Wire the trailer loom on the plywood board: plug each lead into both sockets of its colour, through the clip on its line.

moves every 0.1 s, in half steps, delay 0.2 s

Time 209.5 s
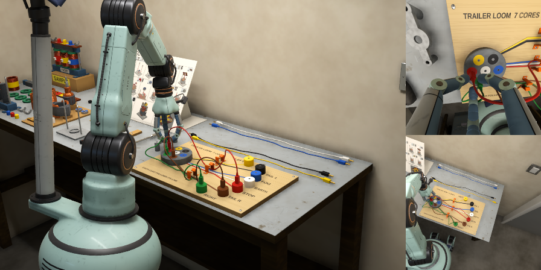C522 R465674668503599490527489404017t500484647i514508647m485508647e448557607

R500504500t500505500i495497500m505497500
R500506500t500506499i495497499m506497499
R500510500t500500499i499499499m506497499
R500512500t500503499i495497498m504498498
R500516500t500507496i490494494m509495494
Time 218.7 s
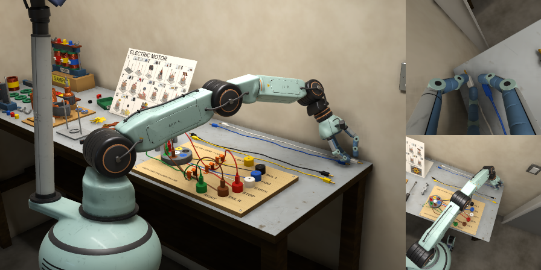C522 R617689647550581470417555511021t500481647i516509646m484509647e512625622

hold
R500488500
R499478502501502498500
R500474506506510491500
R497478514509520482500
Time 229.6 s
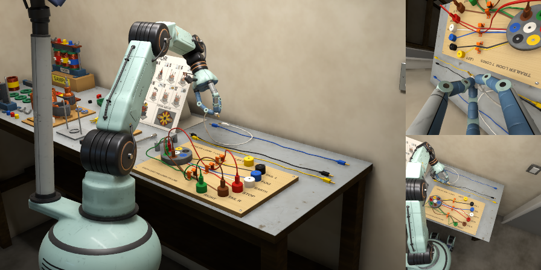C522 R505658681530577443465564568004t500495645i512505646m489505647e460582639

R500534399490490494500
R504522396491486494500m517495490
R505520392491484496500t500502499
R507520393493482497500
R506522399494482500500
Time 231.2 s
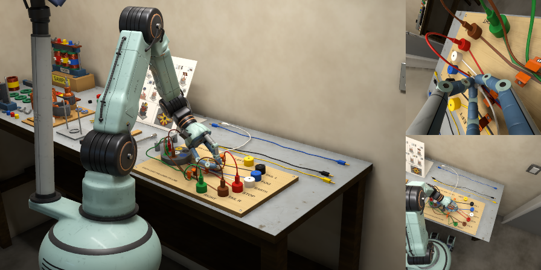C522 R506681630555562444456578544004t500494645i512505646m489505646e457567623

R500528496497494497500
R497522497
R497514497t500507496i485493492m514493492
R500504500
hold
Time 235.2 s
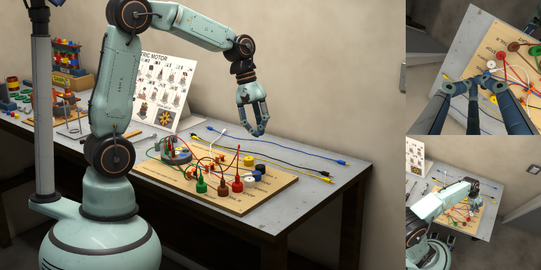C522 R538648613520595475431532565000t500497646i509504648m491505648e454554592

R442528595512540503500
R438544589512540503500t500501499i493498497
R435560581511540505500i493498496
R431572575509540504500m505498497
R436572567507536503500
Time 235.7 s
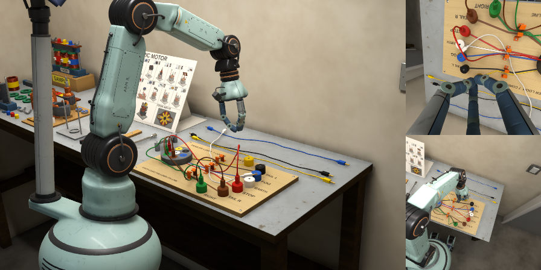C522 R520657639510597479463523590000t500496646i509504648m491505648e456557600

R444570557507530505500
R454566544505524504500t500501499i494498497
R465560533506520502500
R471556525504514502500
R477546519504510502500i494499497
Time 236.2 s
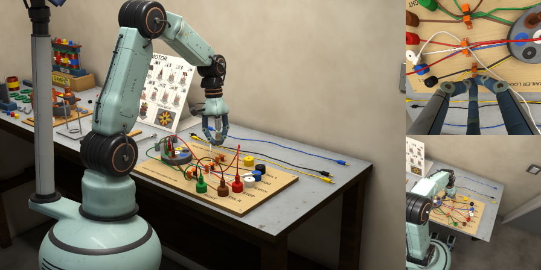C522 R506674653503598481486519597000t500496645i509504648m491505647e460561609

R484534513502508501500
R490522509t500501499
hold
R497502501502500501500
Rm505499497
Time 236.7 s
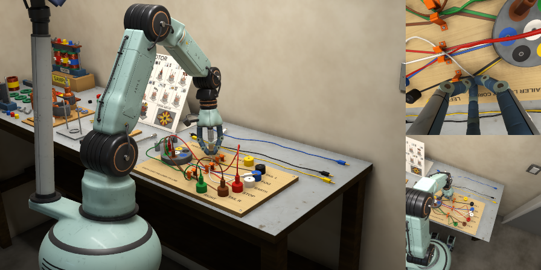C522 R501684657501598482493518598000t500496645i509505647m491505647e462565615

R501500498
Rt500500499m504499498
hold
R500502500503500499500
R503506499509500499500i495499498
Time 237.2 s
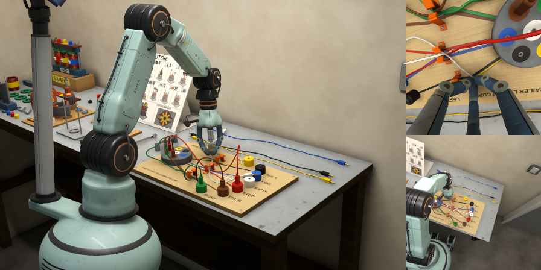C522 R501684657501599483493517598000t500496644i509504647m492505647e462564615

R503508497513500501500
R503510497515500500500t500497502i498501500m502500500
R501510498519500501500
R499510497521500502500m503499500
R500508496521500502500t500495500i499501499m501500499
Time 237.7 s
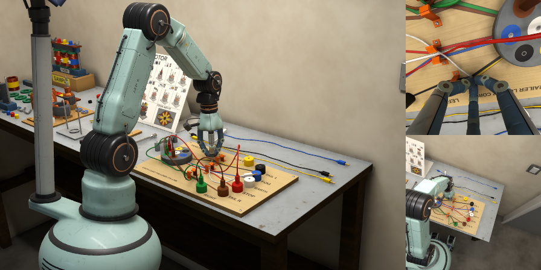C522 R502686657501600493493507600002t500495645i509505648m491505647e462563612

R501506498517500500500t500500498i494497496m505497496
R501506498t500506495i489494492m511494492
R500506500t500510495i487492491m513493491
R500506500t500507497i490494494m510495494
R500504500t500507497i489494493m511494493
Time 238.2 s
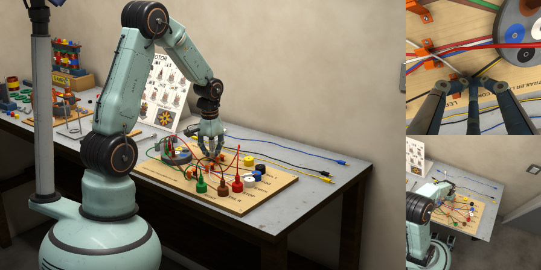C522 R502688657500600507493493600000t500493644i506504645m494504645e462561609

R500500500t500508497i488493493
Rm512493493
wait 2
Rt500508496i487492492
Rm513492492
R499502502
R500502506
R500502515t500509496
R499502523
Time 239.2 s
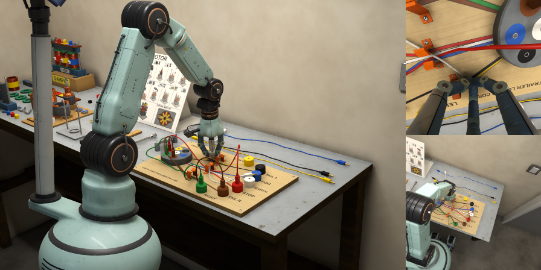C522 R502688657500600507494493600000t500494645i506504646m494504646e462562609

R498502532
R499502539
R500500543i487492492
R498500542
R499500540
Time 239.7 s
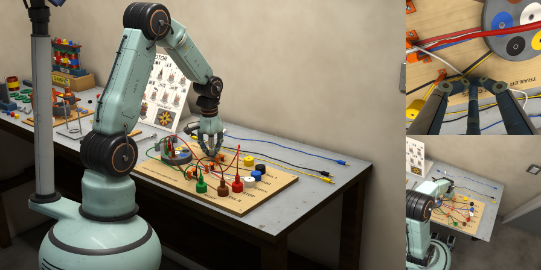C522 R502688663500600507493493600000t500494645i506504646m494504646e463563612

R499500540
R500500537
R500500532
R498500525
R500502515
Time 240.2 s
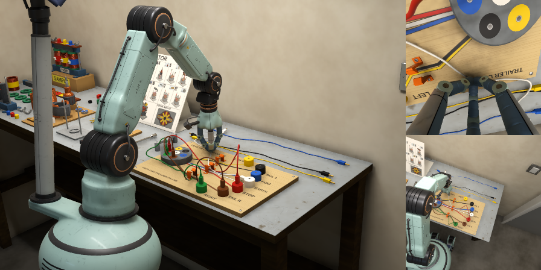C522 R501688674500600507493493600000t500493645i506504646m494504646e464567617

R499502508
hold
hold
R500498500
R502484494494498500500t500507496i489494493m510494493
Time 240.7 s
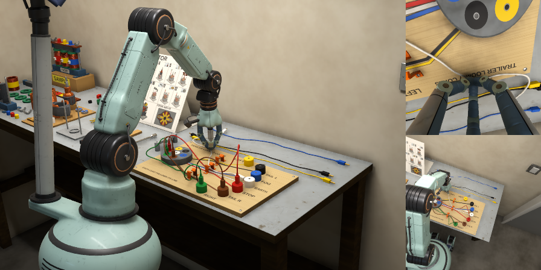C522 R501688678500600507493493600000t500493646i506503646m494503646e464568619

R502466484488492497500t500498499i499499497m501499497
R504454463479482494500t500489501i509505500m492505500
R508448438468472489500t500487501i511506500m489506501
R509450415458462487500i510506501
R508456400452456485500m494504501
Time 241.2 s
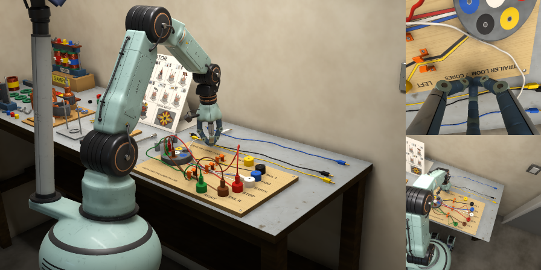C522 R502681674502600498487502599002t500490645i507504645m493504645e462566617

R507468393452452480500
R504482389453452477500
R499496392460452477500
R497510391466452478500
R504522400473456481500
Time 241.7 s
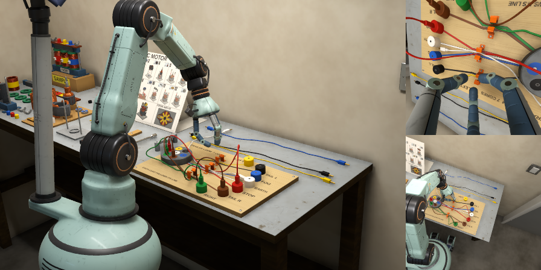C522 R505671646526590464454544577024t500480646i517510646m483510646e455560609

R512532412480464485500
R524540430487476490500
R531542446491486494500
R533540462496492498500
R532530480
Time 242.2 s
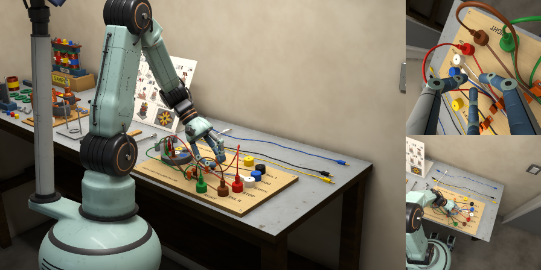C522 R508677621554575461441567545024t500480646i517510646m483510646e452557604

R532520500
R530510516501502498500
R525502523501504498500
R520498525
R513498520500502500500
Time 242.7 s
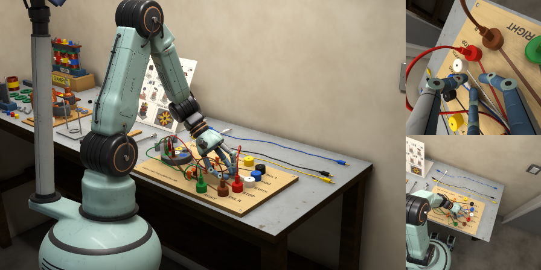C522 R518684617556573461440568542024t500480646i517510646m483510646e459561609

R507498514
R503498508
hold
hold
R500500500500502500500
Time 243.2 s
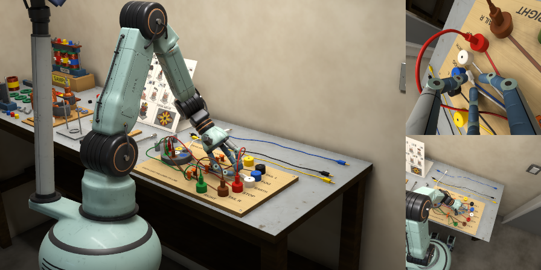C522 R521683622555573460441568543024t500480646i517510646m483510646e460562611

R504502500500506500500
R510502497500510500500
R512502496500512500500
R510504496500512500500
R510504497498512499500
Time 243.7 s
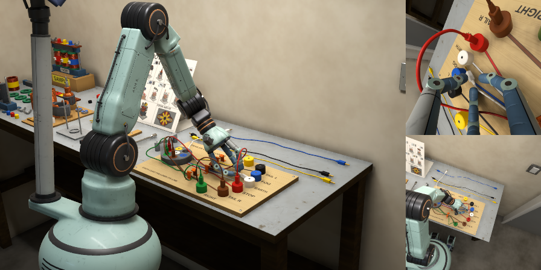C522 R522684621553573457443568547024t500480646i517510646m483510646e462563613

R512502498498512499500
R512502498500512500500
R510502496500512500500
R512502496500512500500
R512502496500512500500
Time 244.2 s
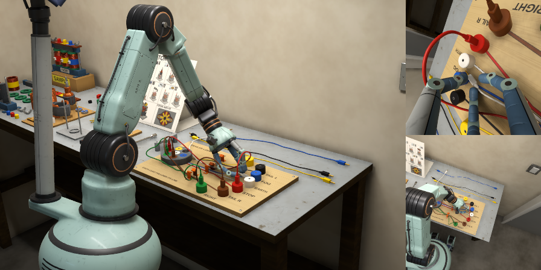C522 R525684621548573452448568552024t500480646i517510646m483510646e465565615

R512504498500512500500
R512504498500512500500m499499500
R510504497500510500500
R505506498
R501508498
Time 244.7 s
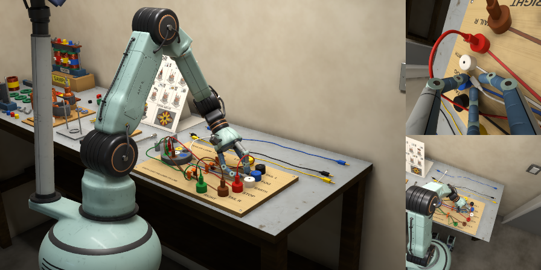C522 R528685620542573446455568558024t500480646i517510646m483510646e469568617

R500508500m499500501
R500506500
R500506500
R500500500
hold
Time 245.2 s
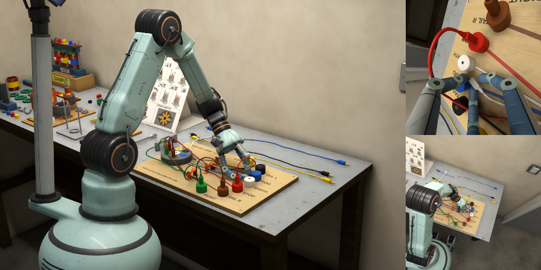C522 R528687619541573445456568558024t500480646i517509646m483509647e469569618

hold
Rm499502500
hold
hold
R500502500t500505500i497498500m504498500
R500504500
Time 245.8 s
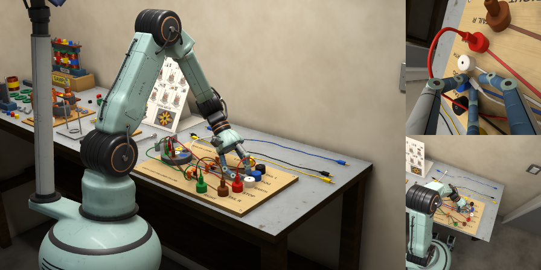C522 R528687619541573445456568558024t500480646i517510646m483510646e469569618

R500506500i496498500m504498500
R500506500t500505500i496499500m504498500
R502506501t500505500i497499500m504499500
R503506499i501502501m500502501
Rt500505500
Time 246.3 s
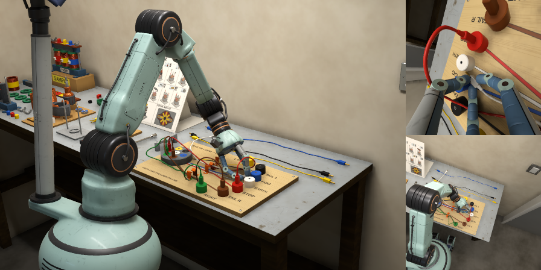C522 R528688620541573445456568558011t500487647i513505646m488505646e470569618

Rt500501500i499502500m501501500
Rt500505498i493499498m507498498
Rt500508495i488496495m512495494
Rt500511494i485494493m515493492
R501504498
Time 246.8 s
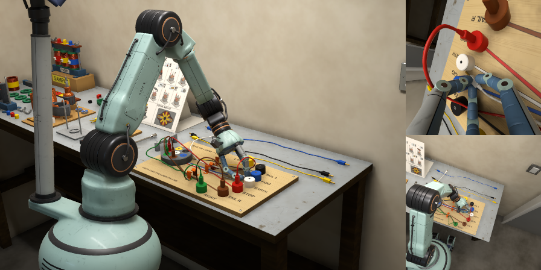C522 R528688620541573446456568558008t500490647i513505646m489505646e470569618

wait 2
R495492502
R488478508500498500500
R479466515500494500500
R468458521500488500500
R460452529498484499500
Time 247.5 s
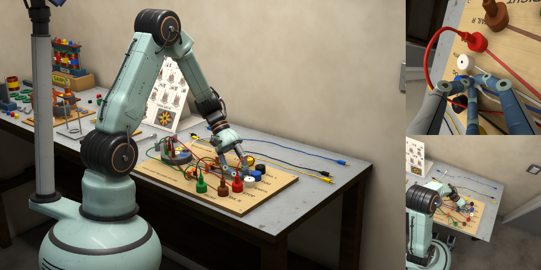C522 R527686620542573446456568558005t500494644i512504646m489504646e468568617

R459448533498482499500
R463446537500482500500
R468444537500482500500
R480444533501484503500
R490446530503488503500
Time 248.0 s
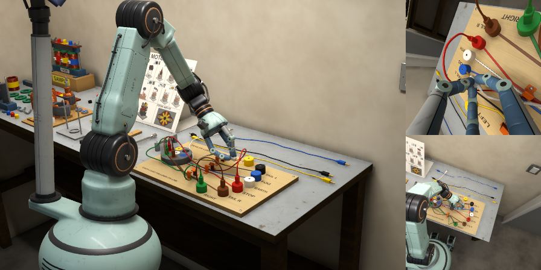C522 R517672629550572452448569550004t500494644i512504646m489504646e457561610

R497460523503494503500
R500474515
R504488506502498501500
hold
R500500500500500500500
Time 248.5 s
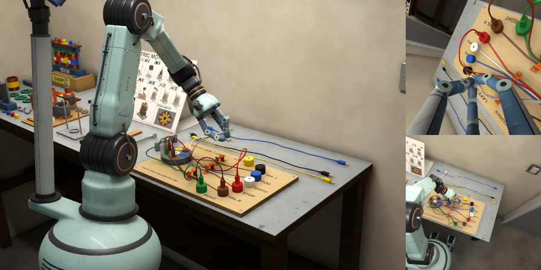C522 R514660636552574458442567547004t500494644i512504646m489504646e451557603

hold
R504502502498504499500
R527512509494518498500
R551524518493536497500
R565536522493546495500
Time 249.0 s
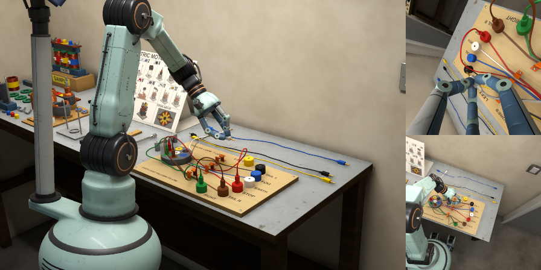C522 R514660636552574458442567547004t500494644i512504646m489504646e451557604

R567544516494548493500
R558550502496540494500
R545556490499530497500
R527554481501520498500
R509546478501510498500
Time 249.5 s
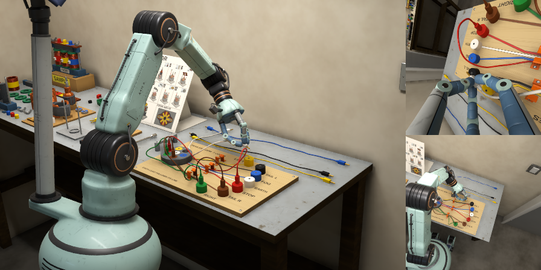C522 R531671639532569436468572562004t500494644i512504646m489504646e471575625

R489534474
R475522471500496500500
R466514467500492500500
R462508467500490500500
R457506467499486502500
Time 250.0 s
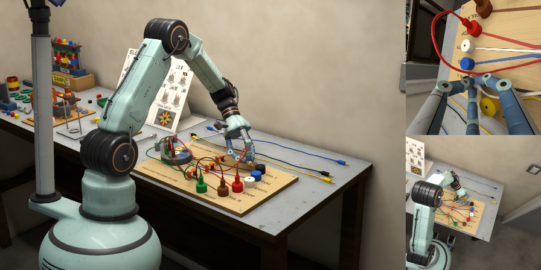C522 R530681633529569434472572563004t500494644i512504646m489504646e474577626

R453506468500484500500
R453506468500484500500
R453504468499484502500
R456502471499486502500
R460500477500486500500
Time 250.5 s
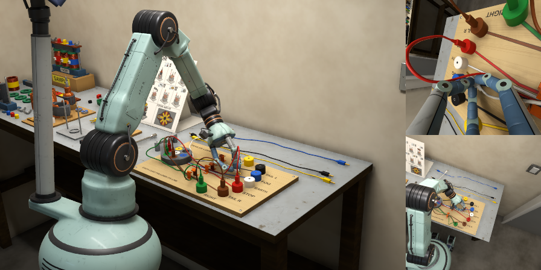C522 R519683624538569438464572559004t500494644i512504646m489504646e466569621

R468494489498486499500
R475488507496486498500
R484482528494486498500
R489480543493486495500
R489490543493490495500
